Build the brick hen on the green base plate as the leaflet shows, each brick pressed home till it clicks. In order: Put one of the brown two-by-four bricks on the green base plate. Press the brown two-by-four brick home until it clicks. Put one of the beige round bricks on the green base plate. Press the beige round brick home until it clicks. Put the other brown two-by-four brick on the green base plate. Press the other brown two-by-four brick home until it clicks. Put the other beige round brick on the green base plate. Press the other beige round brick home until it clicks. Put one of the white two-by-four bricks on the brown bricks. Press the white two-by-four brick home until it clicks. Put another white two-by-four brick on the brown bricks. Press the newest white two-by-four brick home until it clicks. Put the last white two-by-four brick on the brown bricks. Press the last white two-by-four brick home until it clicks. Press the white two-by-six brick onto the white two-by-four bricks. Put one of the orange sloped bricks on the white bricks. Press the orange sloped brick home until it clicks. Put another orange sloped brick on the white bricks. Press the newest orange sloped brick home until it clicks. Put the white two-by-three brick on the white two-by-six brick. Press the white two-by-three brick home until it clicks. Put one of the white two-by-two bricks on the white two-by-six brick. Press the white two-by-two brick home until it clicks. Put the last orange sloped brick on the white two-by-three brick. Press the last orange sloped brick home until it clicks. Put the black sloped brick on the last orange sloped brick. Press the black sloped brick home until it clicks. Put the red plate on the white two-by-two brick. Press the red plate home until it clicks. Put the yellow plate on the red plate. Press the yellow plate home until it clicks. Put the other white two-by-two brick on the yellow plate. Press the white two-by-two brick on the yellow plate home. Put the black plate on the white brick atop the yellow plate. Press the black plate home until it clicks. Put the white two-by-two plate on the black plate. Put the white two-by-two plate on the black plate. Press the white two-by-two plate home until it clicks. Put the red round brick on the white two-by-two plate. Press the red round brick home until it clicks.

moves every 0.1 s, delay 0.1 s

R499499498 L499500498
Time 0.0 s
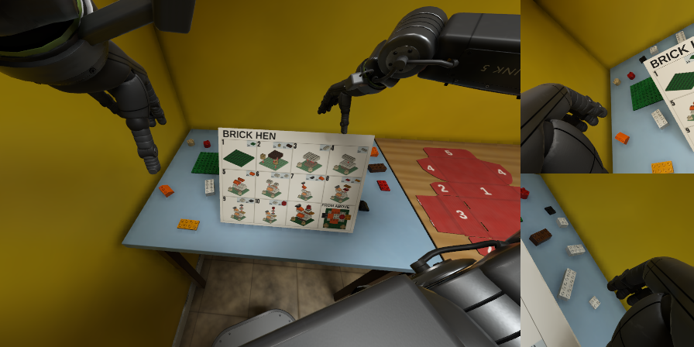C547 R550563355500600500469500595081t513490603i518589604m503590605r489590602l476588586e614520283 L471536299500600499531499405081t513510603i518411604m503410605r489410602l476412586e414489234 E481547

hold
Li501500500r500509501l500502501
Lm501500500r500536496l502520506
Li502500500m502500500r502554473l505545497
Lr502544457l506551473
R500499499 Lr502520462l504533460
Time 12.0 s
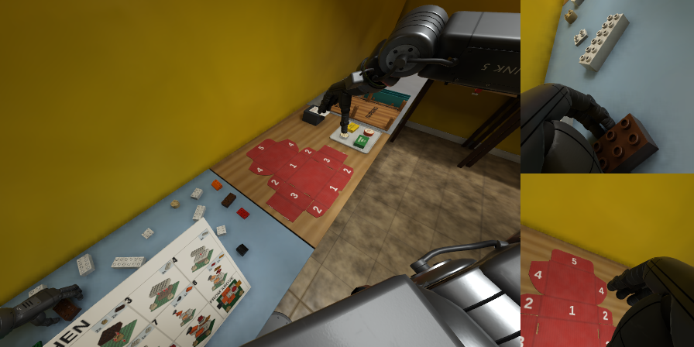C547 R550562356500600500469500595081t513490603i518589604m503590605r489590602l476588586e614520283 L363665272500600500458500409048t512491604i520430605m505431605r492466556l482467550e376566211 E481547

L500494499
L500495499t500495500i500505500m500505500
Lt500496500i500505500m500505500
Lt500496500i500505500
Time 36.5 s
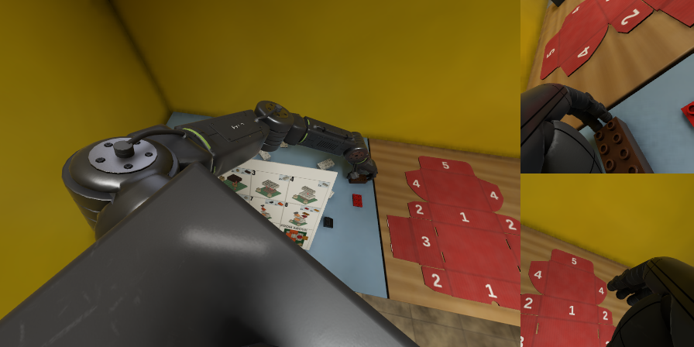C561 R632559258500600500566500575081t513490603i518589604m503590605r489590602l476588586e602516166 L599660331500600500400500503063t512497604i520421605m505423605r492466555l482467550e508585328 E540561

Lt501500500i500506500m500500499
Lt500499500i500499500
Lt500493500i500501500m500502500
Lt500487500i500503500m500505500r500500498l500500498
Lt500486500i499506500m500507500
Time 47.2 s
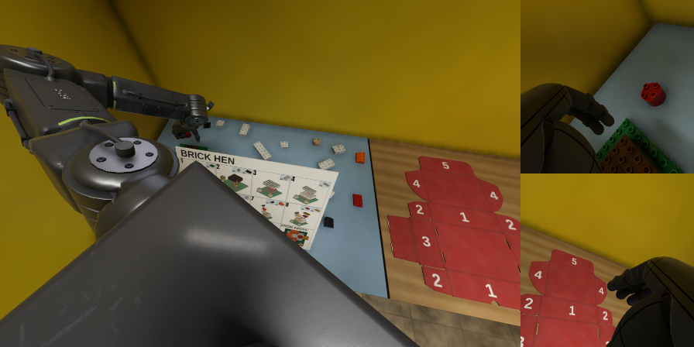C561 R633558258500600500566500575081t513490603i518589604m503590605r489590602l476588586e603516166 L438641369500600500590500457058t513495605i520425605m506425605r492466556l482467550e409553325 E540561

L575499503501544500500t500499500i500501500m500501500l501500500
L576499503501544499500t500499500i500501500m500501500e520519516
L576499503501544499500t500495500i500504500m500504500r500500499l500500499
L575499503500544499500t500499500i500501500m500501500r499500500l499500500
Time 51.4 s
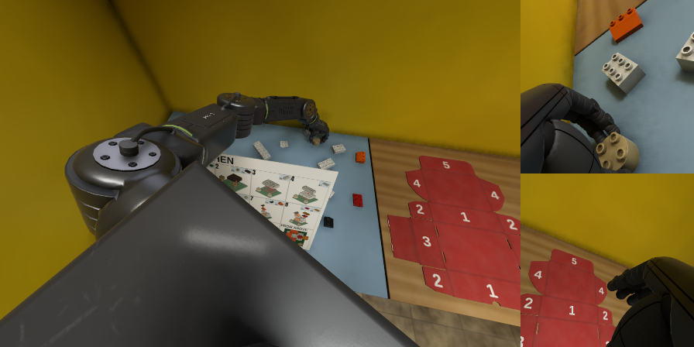C561 R632558258500600500566500575081t513490603i518589604m503590605r489590602l476588586e602516166 L566659378500600500400500491028t513483605i520442606m506442606r492466556l482467550e488585339 E540561

Lt500495499i499502499m500502499r500500499l501500499
Lt501490497i499505498m500503498r500500497l501500498
Lt501487497i499506498m500505498
Ll501500498
L499496499i499506499r500500498l501500498
L499484499r500500498
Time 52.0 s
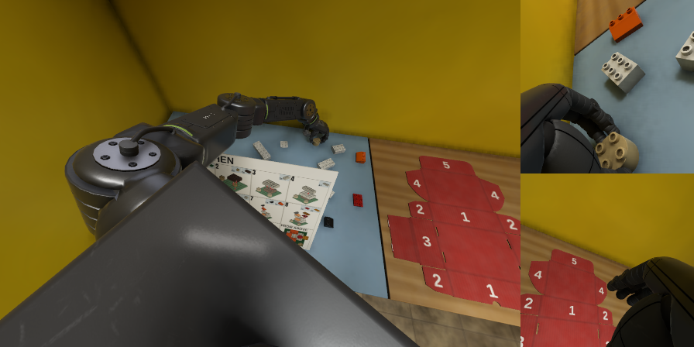C561 R633558258500600500566500575081t513490603i518589604m503590605r489590602l476588586e602516166 L566660377500600500400500491026t513481604i520442605m506443605r492466553l483467548e488585339 E540561

L496470499500501500500r500500498l500500498e485481512
L478458495500502500500
L458453489500503500500r500500498l500500498
L440452484500503500500
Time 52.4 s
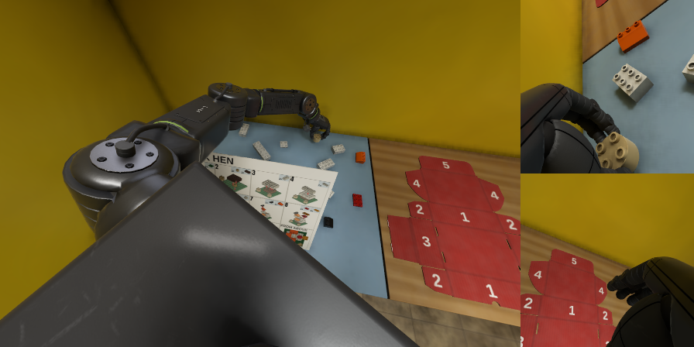C561 R632558258500600500566500575081t513490603i518589604m503590605r489590602l476588586e602516166 L564651377500600500400500492026t513481604i520442605m506443605r492467551l482467546e482581342 E540561

L431454481499504500500
L426460479499504500500r500499498l500499499
L423468478499505500500
L420478478499505500500e424475486
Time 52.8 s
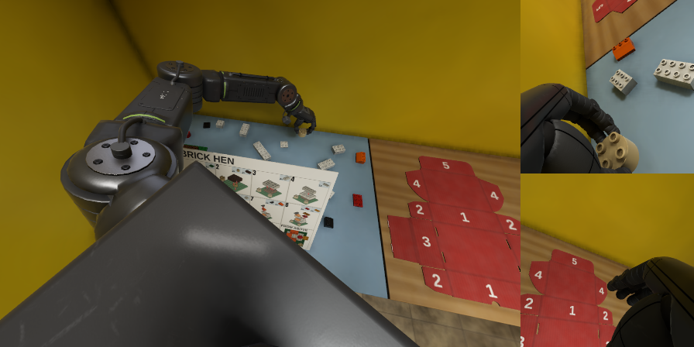C561 R633558258500600500566500575081t513490603i518589604m503590605r489590602l476588586e603516166 L544638372500600501400501496026t513481604i520442605m506443605r492466549l482466544e458571347 E540561

L418487477499505500500
L417493477499505500500m499505499r500499499l500499499
L416497477499505501500
L416499477499505501500
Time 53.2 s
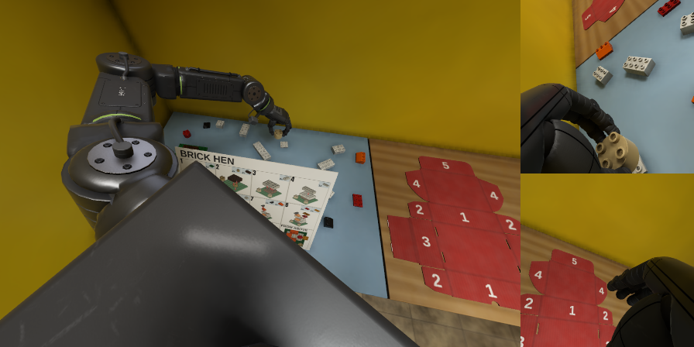C561 R633558258500600500566500575081t513490603i518589604m503590605r489590602l476588586e603516166 L515633365501600501400501502026t513481604i520442605m505443605r492465548l482465543e428562339 E540561

L416500477499505501500
L416500478499505501500r499499499
L416500478499505500500
L417502478499505500500
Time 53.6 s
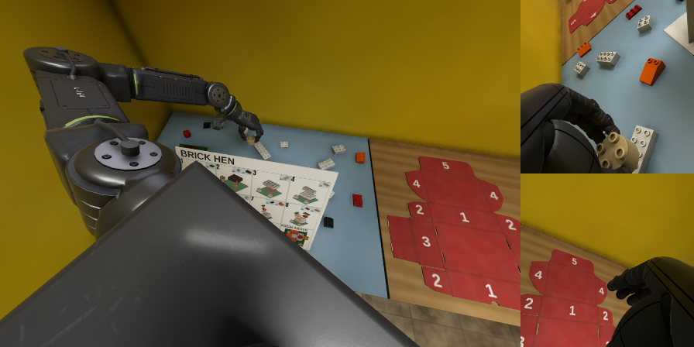C561 R633558258500600500566500575081t513490603i518589604m503590605r489590602l476588586e603516166 L493633359500600500400500506026t513481604i520442605m505443605r491464547l482465543e415556331 E540561

L417505478499505500500e466474459
L418510478500505500500
L419517479500505500500
L421525479500505500500
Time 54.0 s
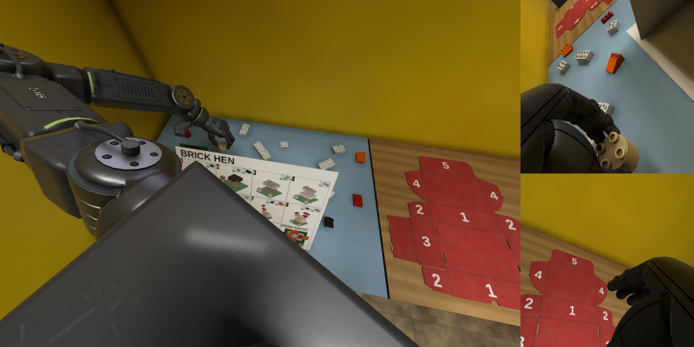C561 R633558258500600500566500575081t513490603i518589604m503590605r489590602l476588586e603516166 L467635353501600500401501511026t513481604i520442605m505443605r491464547l482465543e404547318 E540561

L425532480500505501500
L434532482500504501500
L445531485500503501500
L463529490
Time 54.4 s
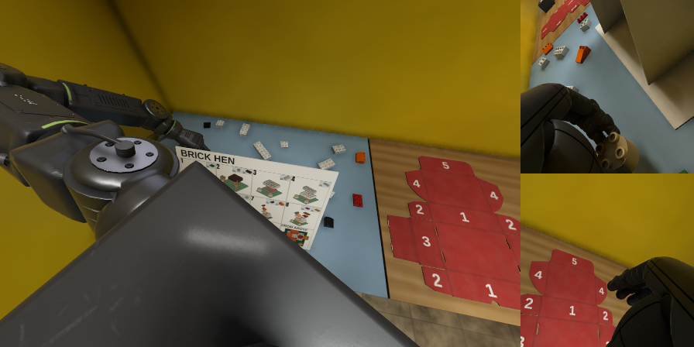C561 R633558258500600500566500575081t513490603i518589604m503590605r489590602l476588586e603516166 L445645348501600500401501516026t513481604i520442605m505443605r491464547l482465543e400546311 E540561

L480529494
L492527497
L498522499
L500514499
